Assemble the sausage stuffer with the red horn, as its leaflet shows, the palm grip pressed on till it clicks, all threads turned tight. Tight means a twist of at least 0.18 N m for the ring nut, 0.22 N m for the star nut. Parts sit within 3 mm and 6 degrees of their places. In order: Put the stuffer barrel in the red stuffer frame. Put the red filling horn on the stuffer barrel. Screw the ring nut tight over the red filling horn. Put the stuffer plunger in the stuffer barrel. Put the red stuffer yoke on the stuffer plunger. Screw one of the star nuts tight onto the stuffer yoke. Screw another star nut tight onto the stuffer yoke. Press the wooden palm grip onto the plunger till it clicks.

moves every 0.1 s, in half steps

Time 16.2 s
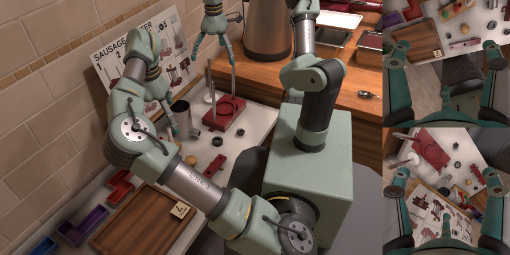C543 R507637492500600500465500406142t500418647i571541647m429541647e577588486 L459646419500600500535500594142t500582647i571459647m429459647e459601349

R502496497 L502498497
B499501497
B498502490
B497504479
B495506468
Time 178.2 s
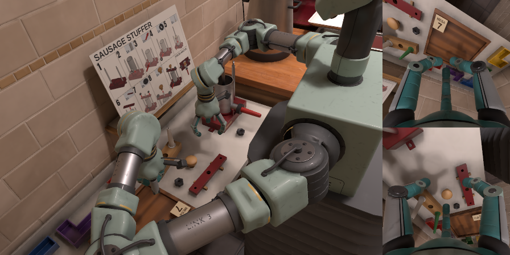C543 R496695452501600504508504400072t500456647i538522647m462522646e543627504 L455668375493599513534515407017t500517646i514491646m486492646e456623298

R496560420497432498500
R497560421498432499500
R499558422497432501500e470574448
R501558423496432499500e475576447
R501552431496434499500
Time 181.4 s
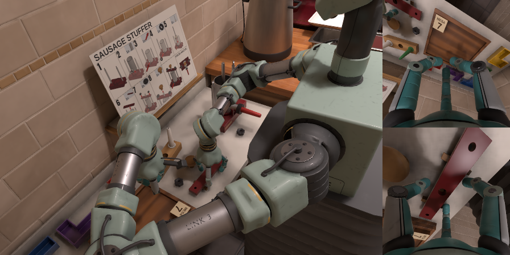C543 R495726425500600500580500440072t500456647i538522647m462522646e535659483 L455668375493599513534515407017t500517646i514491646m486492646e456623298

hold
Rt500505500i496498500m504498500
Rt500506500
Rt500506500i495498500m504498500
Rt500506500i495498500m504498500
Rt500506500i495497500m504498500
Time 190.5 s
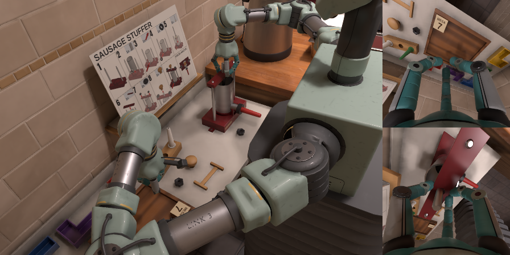C543 R518673513497600501581503441025t500465646i510510642m493511642e589621520 L455668375493599513534515407017t500517646i514491646m486492646e456623298

R502506497
R501502498
hold
R501502498
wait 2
Rt500518494i500494499m500491498
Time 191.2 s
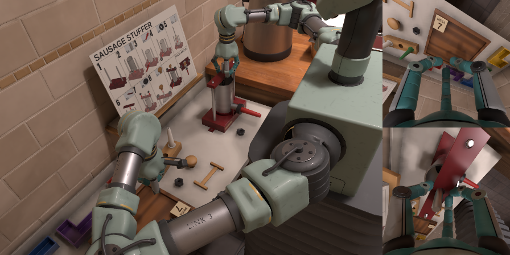C543 R518673513497600502580503441025t500465646i510510641m493511642e589621520 L455668375493599513534515407017t500517646i514491646m486492646e456623298

R501500498t500499500i499500500m501500500
Rt500498500i501501500m499501500
R502496497t500497500i503501500m497501500
R502482497t500497500i505501501m495501501
R501464498t500493500i515506503m485505503
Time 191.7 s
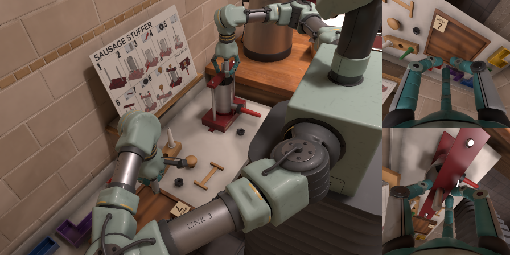C543 R518673513497600501581503441031t500461646i512512642m492513642e589621520 L455668375493599513534515407017t500517646i514491646m486492646e456623298

R501442498t500492500i519507504m478507504
R503428499t500496500i517506503m480506503
R504428498t500502500i511503502m486504502
R504436498t500506500
R501452498i503501501
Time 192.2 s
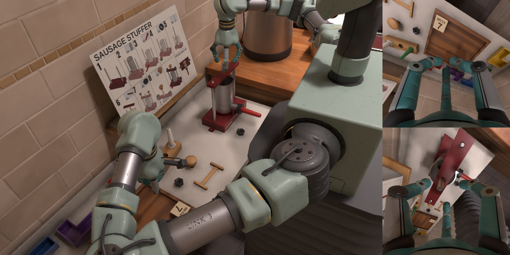C543 R518659513497600501581503441061t500459647i532519646m468520646e589614521 L455668375493599513534515407017t500517646i514491646m486492646e456623298

R501466498m498500500
R501478498
R501486498i501500500
hold
hold
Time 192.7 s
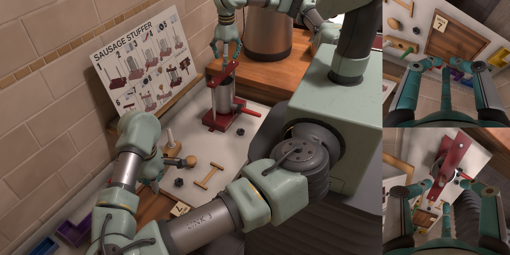C543 R518655513497600501581503441062t500461646i533520646m466520646e588611520 L455668375493599513534515407017t500517646i514491646m486492646e456623298

hold
R494500484498500499500t500504500i497498500m503498500
R482504466497500498500t500505500i496497500m504498500
R465510441495498497500t500505500m504498500
R451516419493498496500t500501500i499500500m501499500
R441524401492496494500t500507499i491495498m508495498
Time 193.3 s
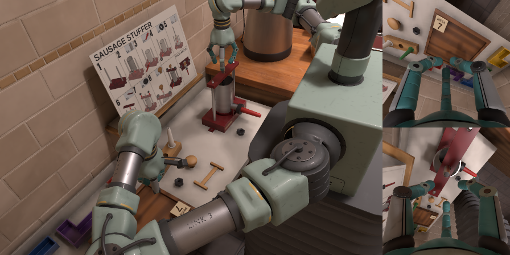C543 R513657505499600499581500441053t500466646i530517646m470518646e581611520 L455668375493599513534515407017t500517646i514491646m486492646e456623298

R439532394492496494500t500502500i498499500m502499500
R440540392491494496500t500508498i490494497m509495497
R443546392492492497500t500498500i502501501m498501501
R446554394492490497500t500498501
R446560397494490498500
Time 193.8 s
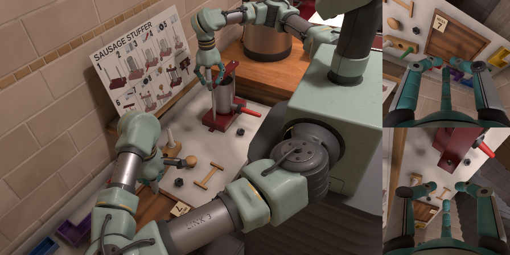C543 R500665485503600493583494445042t500470646i524514645m475514645e562615515 L455668375493599513534515407017t500517646i514491646m486492646e456623298

R450566399496488499500
R451570400494486501500
R453572401496484502500
R454574404496484502500
R455576405501482503500
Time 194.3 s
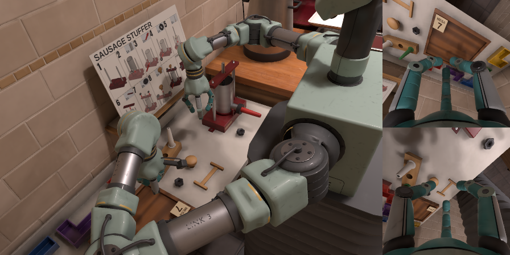C543 R488681461504599490589492455048t500468647i527516647m472516646e545626505 L455668375493599513534515407017t500517646i514491646m486492646e456623298

R454578407501480503500
R454580407502478504500e435576425
R454580407502476504500
R454578407504474505500
R454576407506472506500
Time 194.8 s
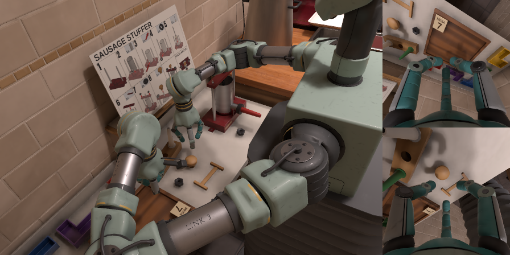C543 R477699441504600492595493470048t500468647i527516647m472516646e530641489 L454668375493599513534515407017t500517646i514491646m486492646e456623298

R453572408507472507500
R454568411507472507500
R459556424507476507500
R465542438507480507500
R474528456506484506500
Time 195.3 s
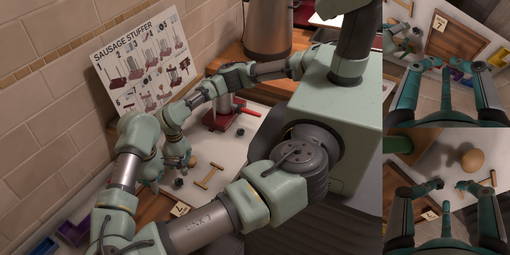C543 R467713424502600498599498488048t500468647i527516647m472516646e521651470 L454668374493599513534515407017t500517646i514491646m486492646e456623298

R482518469504488505500
R491510482
R497504491502496501500
R501500496
hold
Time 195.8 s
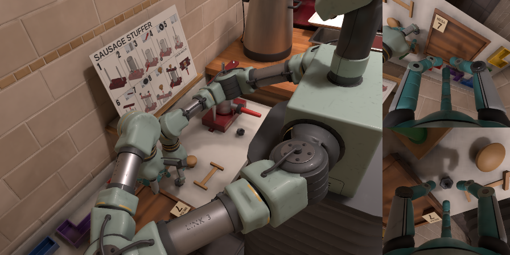C543 R464716419500600500600500494048t500468647i527516647m472516646e518653464 L455668375493599513534515407017t500517646i514491646m486492646e456623298

hold
hold
hold
R503496502
R505496503
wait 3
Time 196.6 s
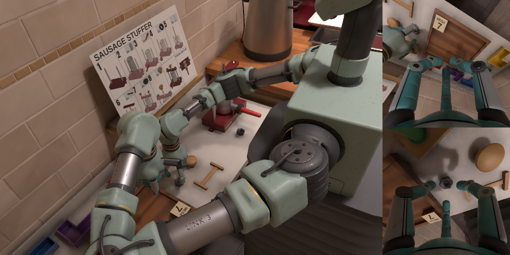C543 R464716419500600500600500494048t500468647i527516647m472516646e519653464 L455668375493599513534515407017t500517646i514491646m486492646e456623298

R503512502500498500500
R503528502499496502500
R504542501499494502500
R504546501499494502500
R504538501
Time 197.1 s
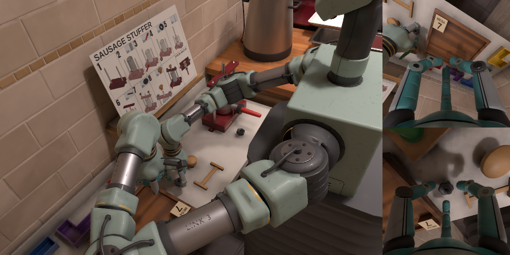C543 R464722420500600500600500497048t500468647i527516647m472516646e520657463 L454668375493599513534515407017t500517646i514491646m486492646e456623298

R504530501500496500500
R503516499
R503508499
R503502499
hold
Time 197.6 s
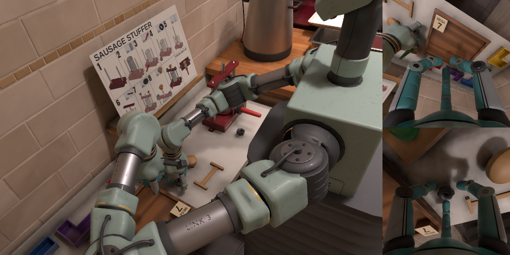C543 R464727420500600500600500499048t500468647i527516647m472516646e521659461 L454668375493599513534515407017t500517646i514491646m486492646e456623298

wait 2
Rt500509500i493496500m507496500
Rt500513500i490494500m510494500
Rt500513500i490494500m510494500
Rt500506500m509495500
Rt500504498i495497498m505497498
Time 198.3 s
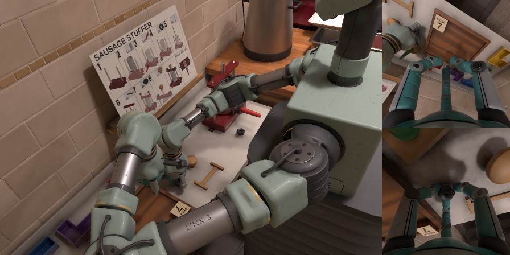C543 R464727420500600500600500499030t500478648i520512648m479512648e521659461 L455668375493599513534515407017t500517646i514491646m486492646e456623298

Rt500513494i485491492m515491492
Rt500520489i476486485m523486485
Rt500522488i474485483m526485483
R504490501
R504478501m524484484
